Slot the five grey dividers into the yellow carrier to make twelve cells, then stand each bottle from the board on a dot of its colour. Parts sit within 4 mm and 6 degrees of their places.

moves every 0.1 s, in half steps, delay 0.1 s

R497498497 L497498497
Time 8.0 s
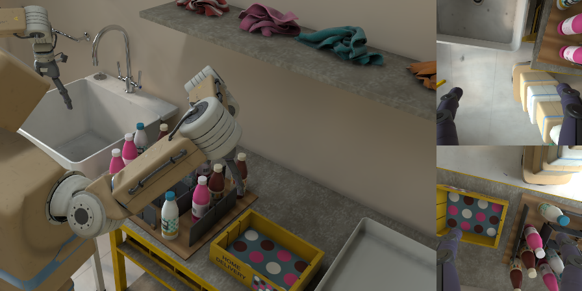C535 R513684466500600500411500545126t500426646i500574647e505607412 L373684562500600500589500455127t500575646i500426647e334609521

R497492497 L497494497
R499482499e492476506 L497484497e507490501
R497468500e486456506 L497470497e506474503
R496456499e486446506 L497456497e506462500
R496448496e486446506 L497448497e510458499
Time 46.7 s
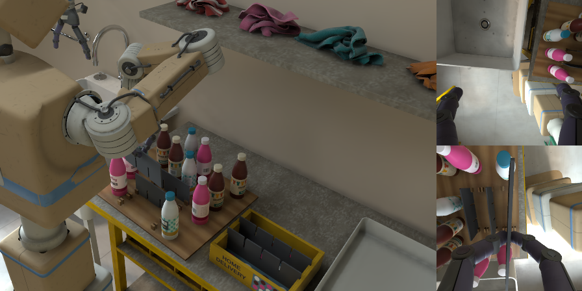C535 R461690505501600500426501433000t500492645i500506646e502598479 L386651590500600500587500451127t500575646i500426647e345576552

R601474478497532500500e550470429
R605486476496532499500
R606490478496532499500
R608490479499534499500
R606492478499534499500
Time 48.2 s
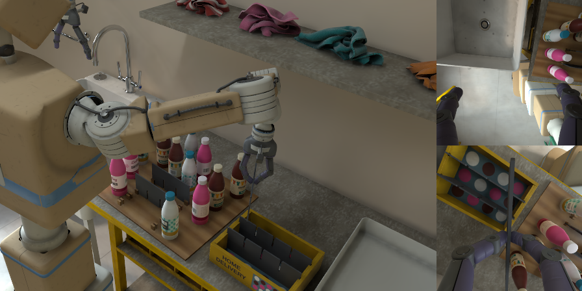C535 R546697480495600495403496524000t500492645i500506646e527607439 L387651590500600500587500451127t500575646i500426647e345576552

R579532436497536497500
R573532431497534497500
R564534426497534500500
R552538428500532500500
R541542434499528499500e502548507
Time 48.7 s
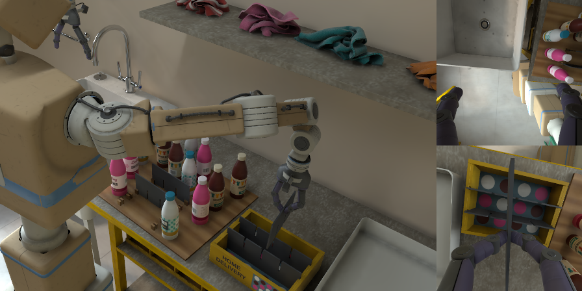C535 R566707461492600495416496554000t500492645i500506646e528616437 L387651590500600500587500451127t500575646i500426647e345576552

R526540451499520499500e499550513
R511532470499512499500e498538514
R502514486e498520511
Re496510510
hold
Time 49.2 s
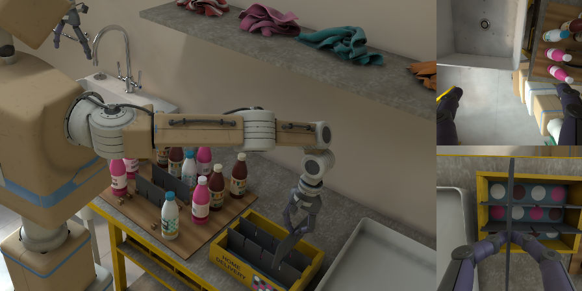C535 R570715454491599495422497563000t500492645i500506646e529624438 L387651590500600500587500451127t500575646i500426647e345576552

hold
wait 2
R493496499
R489494501
hold
hold
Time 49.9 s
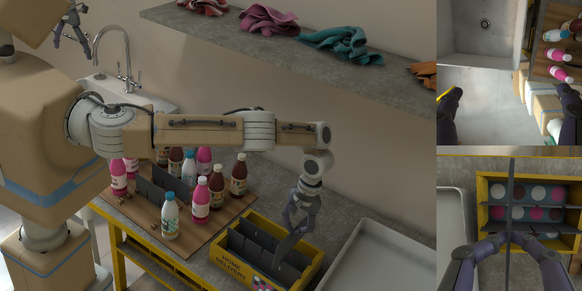C535 R570715454492600495422497563000t500492645i500506646e529623437 L387651590500600500587500451127t500575646i500426647e345576552

hold
R494508497
R494518497
R494522497
R496522499
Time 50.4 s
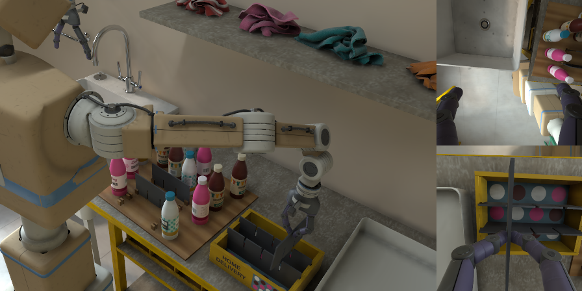C535 R570717454492599494422497563000t500492645i500506646e528625438 L387651590500600500587500451127t500575646i500426647e345576552

R496520499
R496518499
R497516503
R500516506
R499514504
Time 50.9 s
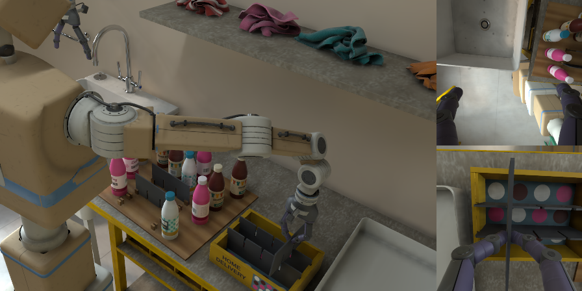C535 R570724454491599495422497563000t500492645i500506646e527631443 L387651590500600500587500451127t500575646i500426647e345576552

R494516497501502499500
R485520487508502494500
R481520483516500488500e515496400
R488526489512500489500e504514439
R497540494505500494500e496532502
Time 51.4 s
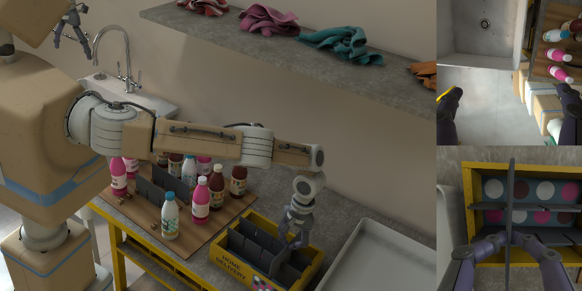C535 R569730453496600500422497563000t500492645i500506646e528632431 L387651590500600500587500451127t500575646i500426647e345576552

R496548502e493542529
R494540503e492538530
R494524500e494524522
Re499508513
hold
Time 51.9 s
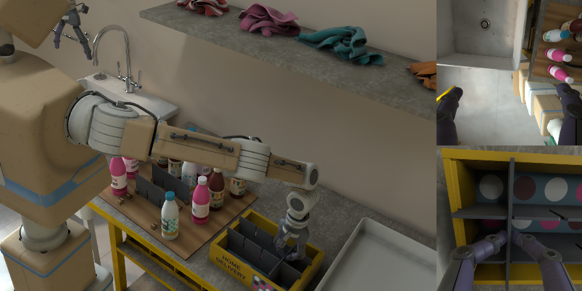C535 R569741453498600502422497563000t500492644i500506645e527640433 L387651590500600500587500451127t500575646i500426647e345576552

hold
Rt500510495i500484492
R496500499t500504499i500494498
R496498499t500499500i500501500
R496490499t500497500i500503500
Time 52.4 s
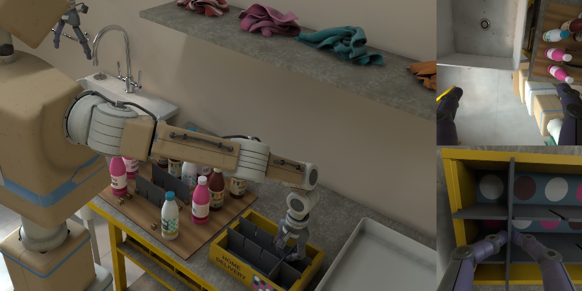C535 R569741453498600502422497563000t500491645i500507646e527640433 L386651590500600500587500451127t500575646i500426647e345576552

R494466500499498501500t500495500i500505500
R488440505500496500500t500492500i500508500
R464428519500486500500t500494501
R441426536500474500500
R420440549500466500500
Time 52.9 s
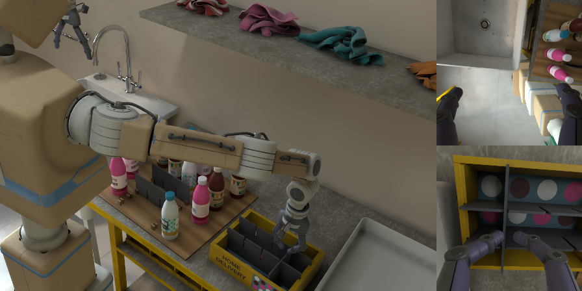C535 R566731455498600502419497559014t500483645i500514646e528632426 L387651590499600500587500451127t500575646i500426647e345576552

R409462553499464501500
R405472552499462501500e503484511
R402474552499462501500
R399472549499464501500
R398472548500464500500
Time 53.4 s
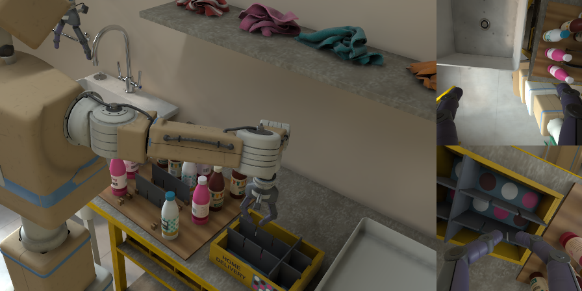C535 R543720469498600501404498528017t500483646i500517646e529626423 L387651590499600500587500451127t500575646i500426647e346577552

R399472543500464500500
R400472545500464503500
R398472548500462503500e496476570
R398472548500462500500e490462583
R400472548500464500500e481468590
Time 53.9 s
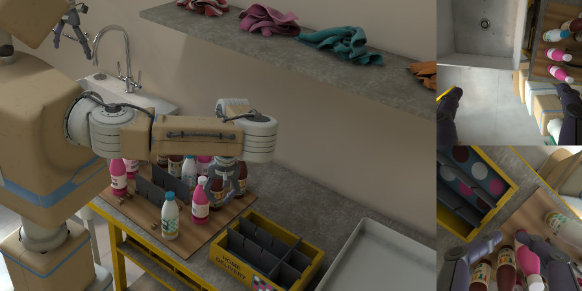C535 R513713484499600500401499490017t500483646i500517646e528620440 L387651590500600500587501451127t500575646i500426647e345576552

R402474549499464501500e474470595
R402478552499462501500e461472603
R405488554500462500500e456484600
R412516555500464500500e452510594
R422540556500466500500e447530589
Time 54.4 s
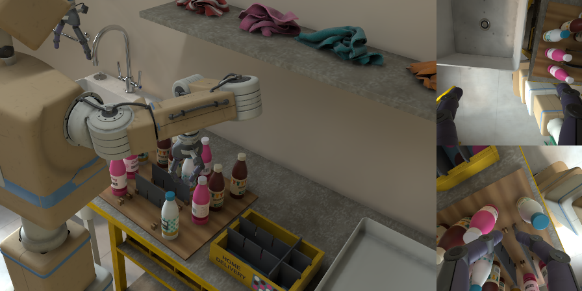C535 R489708497499600499409499459017t500483646i500517646e521615461 L386651590500600500587500451127t500575646i500426647e346577552

R427554560501466501500e439540582
R432558563503466500500e433544574
R437560564503466500500e430552566
R442556561503470500500
R456552549503476500500
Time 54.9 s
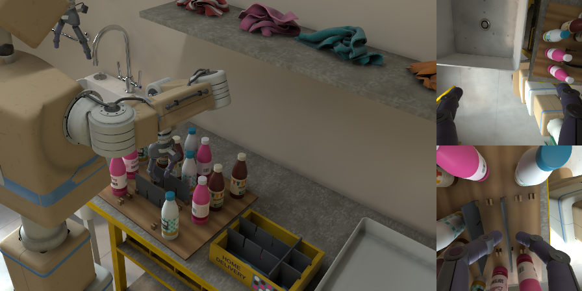C535 R470723514500600499427499432017t500483646i500517646e503625483 L386651590500600500587500451127t500575646i500426647e345576552

R476540530503484500500
R488524513
hold
hold
R503496497500500500500
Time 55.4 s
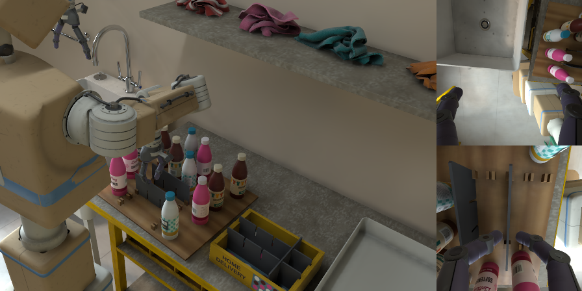C535 R463732522500600500436500423017t500483646i500517646e493632490 L386651590500600500587500451127t500575646i500426647e345576552

hold
hold
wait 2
R501498496
R505498494
hold
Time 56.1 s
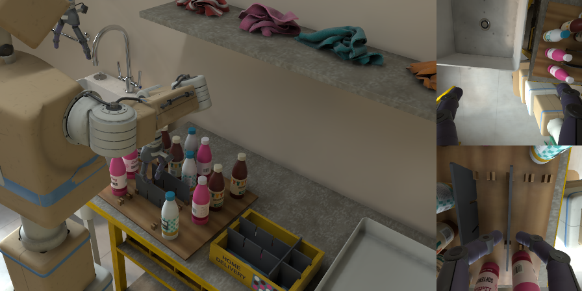C535 R463732522500600499436499423017t500483646i500517646e493632490 L386651590500600500587500451127t500575646i500426647e345576552

hold
R500498497
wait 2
R500508497
R499520499
R499526499
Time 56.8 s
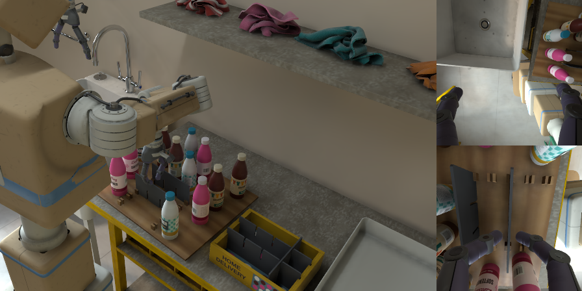C535 R464733522500600499436499423017t500483646i500517646e493633489 L386651590500600500587500451127t500575646i500426647e345576552

R500526497t500503500i500498500
R500522497503500500500t500504500i500496500
R498520496t500504500
R500512497t500504500i500496500
Rt500504500i500496500
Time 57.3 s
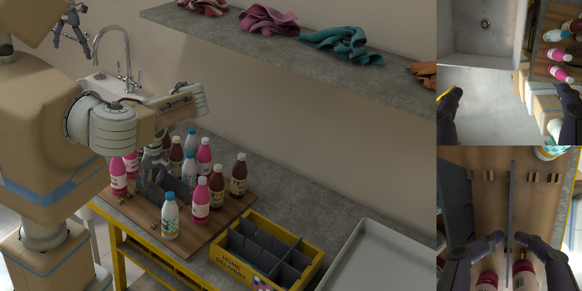C535 R463741522500600500436500423011t500486646i500514646e492638489 L386651590500600500587500451127t500575646i500426647e345576552

Rt500504500i500496500
Rt500504500i500496500
R500498497t500504500i500496500
Rt500502500i500499500
Rt500505497i500492496
Rt500510494i500483491
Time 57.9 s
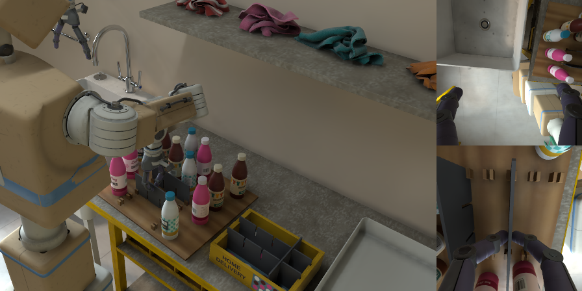C535 R463741522500600500436500423001t500492646i500510647e491638489 L386651590500600500587500451127t500575646i500426647e345576552

Rt500515492i500477487
Rt500514493i500478489
Ri500479489
hold
R500484497
R500466497
R504442496500502500500
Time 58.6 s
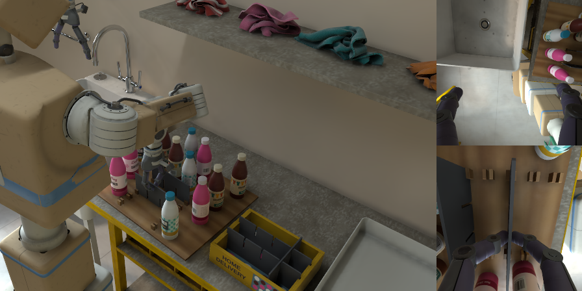C535 R463740522500600500436500423000t500493645i500508645e492638489 L386651590500600500587500451127t500575646i500426647e345576552

R511418491499504499500
R522408482499512499500
R538408473497520500500
R553412465497526500500e552436463
R564422458497532500500e547428457
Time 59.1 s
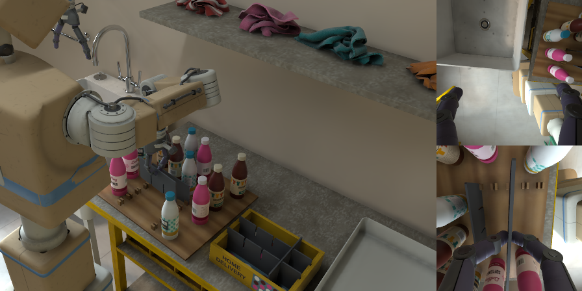C535 R468720519500600500430500429000t500493645i500508645e501625485 L386651590500600500587500451127t500575646i500426647e345576552

R571426454497536500500e548434447
R574428451496538499500e546438440
R574430451496536499500e539442436
R574430451496536499500e531438433
R574438451497538500500e528450431
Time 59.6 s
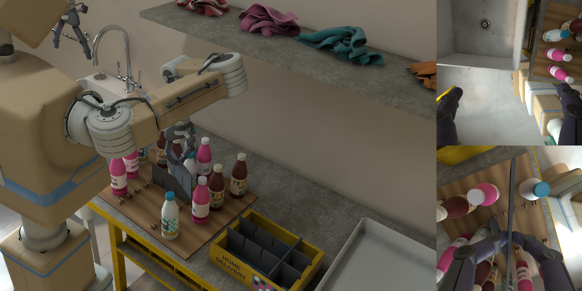C535 R487700508501600498411500455000t500493645i500508645e514606469 L386651590500600500587500451127t500575646i500426647e345576552

R574448451497538500500e526470432
R577468451496536499500e527490438
R578488449496536499500e525506442
R578508449497538500500e523516445
R578522449497538500500
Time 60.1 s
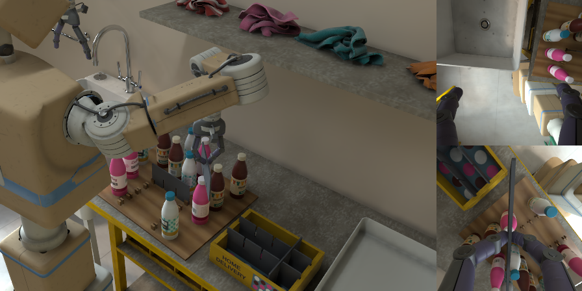C535 R509689494499600496401499489000t500493645i500508645e523600449 L386651590500600500587500451127t500575646i500426647e345576552

R578530449497536500500
R578536449497536500500
R578536449497536500500
R577536448497536500500
R575536449499536499500
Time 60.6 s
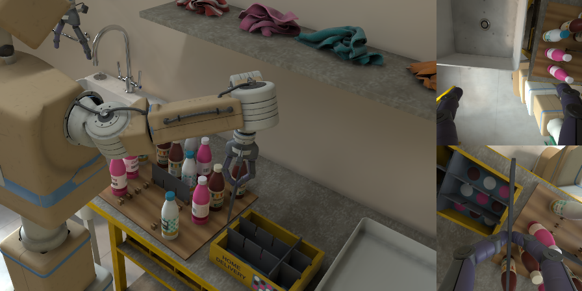C535 R531698480495600494403497524000t500493645i500508645e528608435 L387651590500600500587500451127t500575646i500426647e345576552

R577538451497538497500
R573540452499536499500
R567542455499532499500
R555538463499526499500
R534528477499518499500
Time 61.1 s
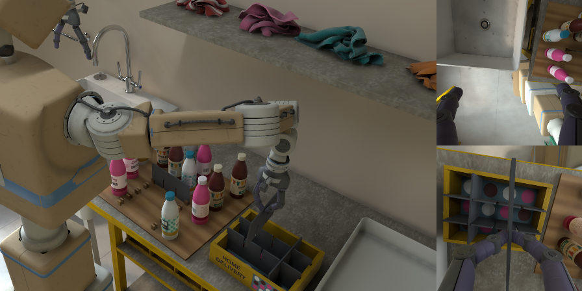C535 R552710467492600494417497555000t500493645i500508645e529616432 L387651590500600500587500451127t500575646i500426647e345576552

R519516488500510500500
R504504496501504499500
hold
hold
hold
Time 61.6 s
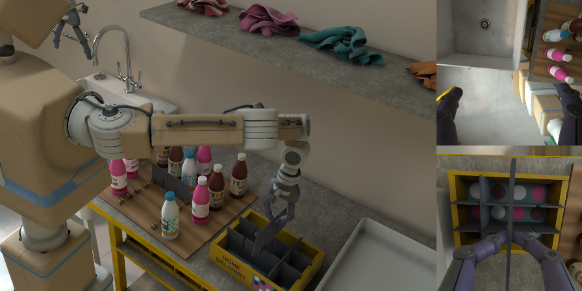C535 R558715463492600494422497563000t500493645i500508645e529619433 L386651590500600500587500451127t500575646i500426647e345576552

hold
hold
R493494502
R492494503
hold
hold
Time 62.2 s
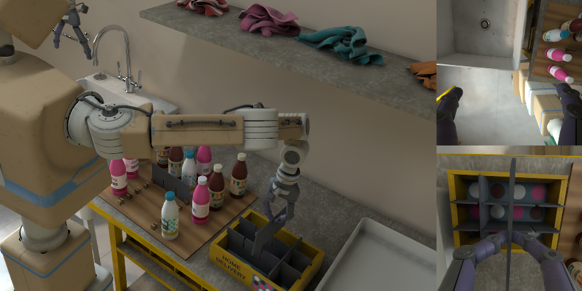C535 R557715464492600495422497563000t500493645i500508645e529619433 L387651590500600500587500451127t500575646i500426647e345576552

hold
R496506496499500499500
R497518494e501520511
R497522494e499526510
R498522496e499520513
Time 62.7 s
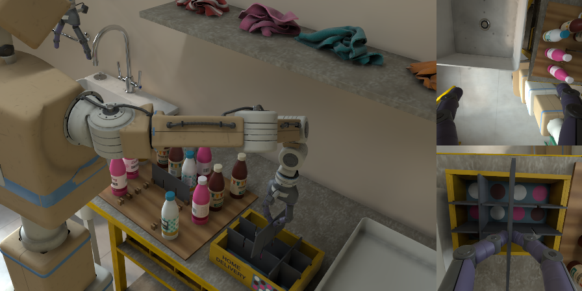C535 R557718464492600494422498563000t500493645i500508645e529621434 L387651590500600500587500451127t500575646i500426647e345576552

R497520497e499516516
R497516500e499516516
R497516503e498516520
R500516506e498518526
R500514506
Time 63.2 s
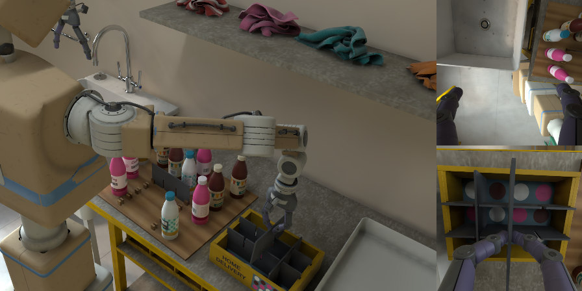C535 R558724464492600494422498563000t500493645i500508645e529625436 L386651590500600500587500451127t500575646i500426647e345576552

R497516497
R491516489507500493500
R485520484515500486500
R487532488512500489500
R493544496
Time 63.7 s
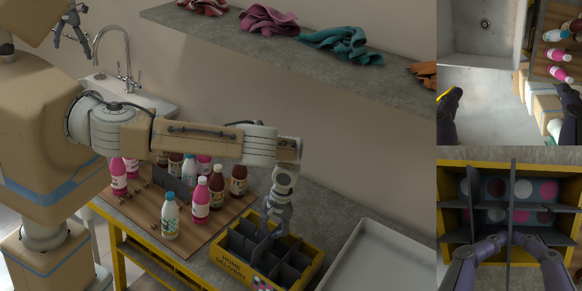C535 R557731462498600500422499563000t500493645i500508645e529627430 L387651590500600500587500451127t500575646i500426647e345576552

R497548500
R497542500
R496522499
hold
R497498497
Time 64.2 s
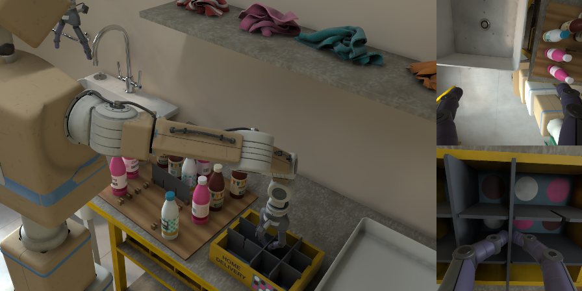C535 R557741463499600501422499563000t500493645i500508645e528634432 L386651590500600500587500451127t500575646i500426647e345576552

hold
hold
Rt500510495i500484492
R496500499t500503499i500494498
R496498499t500499500i500501500
R496490499t500497500i500503500
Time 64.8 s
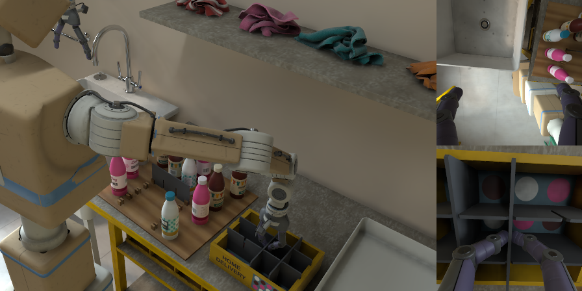C535 R557741463499600501422499563000t500493645i500508645e528634432 L386651590500600500587500451127t500575646i500426647e345576552

R496468499500498500500t500495500i500505500
R492444503500496500500t500492500i500507500
R474428520500486500500i500506501
R455424538500474500500t500496501
R442434550500468500500
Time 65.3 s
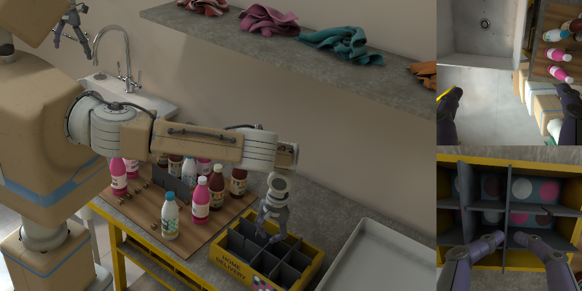C535 R555731465499600501419499558014t500484645i500515646e529628428 L387651590500600500587500451127t500575646i500426647e345576552

R435446557499466501500
R432454560499464501500e501476541
R432458560500464500500e495474547
R429458560500464500500
R429456560499464501500
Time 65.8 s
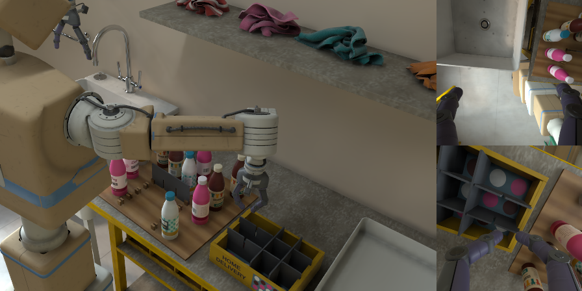C535 R538717480499600501404499529017t500483646i500516646e529620434 L387651590499600500587500451127t500575646i500426647e346577552

R431458559499464501500
R429458560500464500500
R431458559500464500500
R429460560500464500500
R430472563500464500500
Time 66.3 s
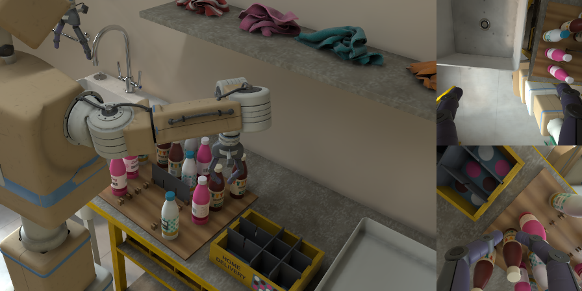C535 R519706497499600500400499495017t500483646i500516646e526615449 L387651590500600500587500451127t500575646i500426647e345576552

R428486562500464500500e464484575
R428500562501466501500
R428508562501464501500
R430512563500464500500
R431514562500464500500
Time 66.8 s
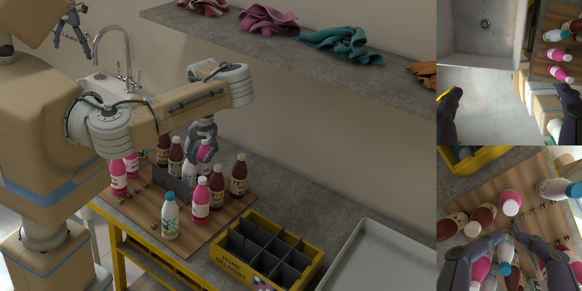C535 R500704515499600500408499461017t500483646i500516646e516612468 L386651590500600500587500451127t500575646i500426647e345576552

R429516560503464500500
R431520559503464500500
R438534554501466499500
R444554547500468500500
R459574533501476501500
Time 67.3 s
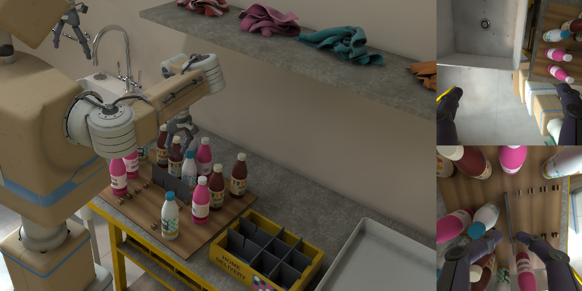C535 R482711532500600499426499432017t500483646i500516646e498617487 L386651590500600500587500451127t500575646i500426647e345576552

R477586520503484500500
R490578508503492500500
R499560499
R503530494503500500500
hold
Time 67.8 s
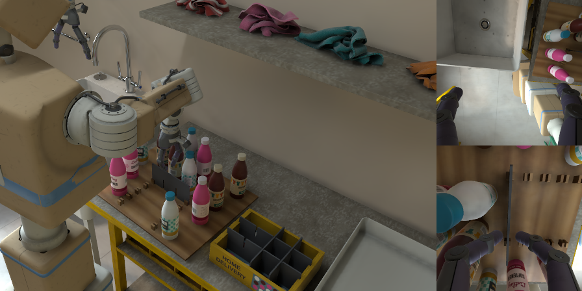C535 R475731538499600499436499423017t500483646i500516646e486631493 L386651590500600500587500451127t500575646i500426647e345576552

hold
hold
hold
hold
R503498494
R504498493
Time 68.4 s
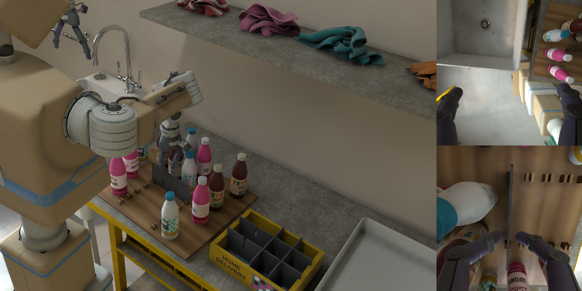C535 R476732538499600500436500423017t500483646i500516646e487632493 L386651590500600500587500451127t500575646i500426647e345576552

hold
hold
hold
R500510497
R500522497
R501526496
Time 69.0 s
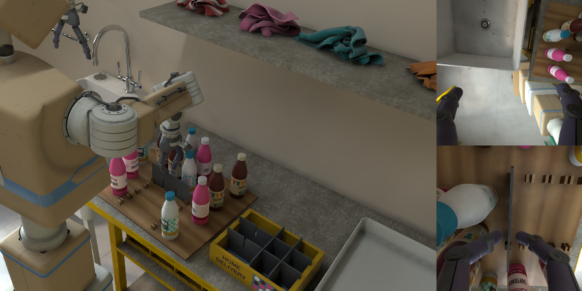C535 R476733538499600500436500423017t500483646i500516646e487633493 L386651590500600500587500451127t500575646i500426647e345576552

R501524496501500499500t500505500i500495500
R498522496
R498518496t500505500i500495500
R498510496t500505500i500495500
Rt500505500i500495500
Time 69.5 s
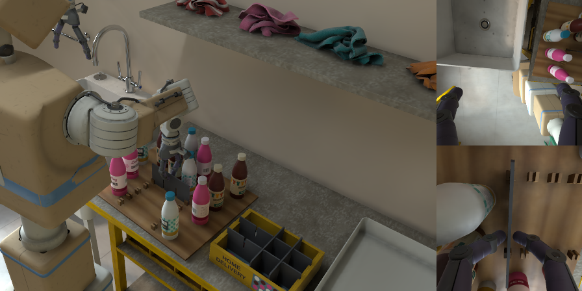C535 R476741538500600500436500423008t500488646i500512647e484638493 L386651590500600500587500451127t500575646i500426647e345576552

R501498496t500505500i500495500
Rt500501500i500499500
R501494496t500506497i500491496
R498478496t500512494i500482491
R500458494t500516491i500476486
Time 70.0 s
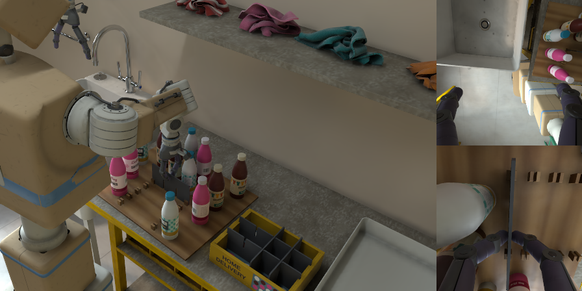C535 R476740538500600500436500423000t500492646i500509647e484637493 L386651590500600500587500451127t500575646i500426647e345576552

R503432494500502500500i500477487
R505410491499504499500t500515492e523434499
R509396487499510499500i500477488
R515392481497516500500
R519396476497520500500
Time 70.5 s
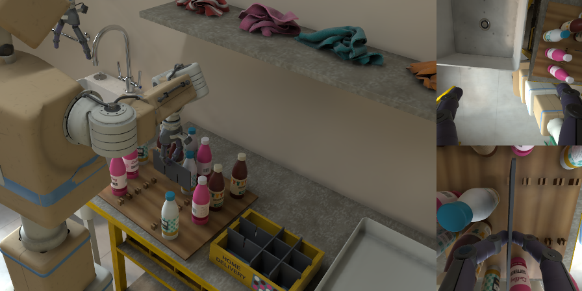C535 R477721537501600501433501425000t500493645i500508646e491624491 L386651590500600500587500451127t500575646i500426647e345576552

R524394473497524500500
R530396470497528500500e524432473
R532404467497530500500e517422469
R539422460497532500500e519432464
R547440451496534499500e528452458
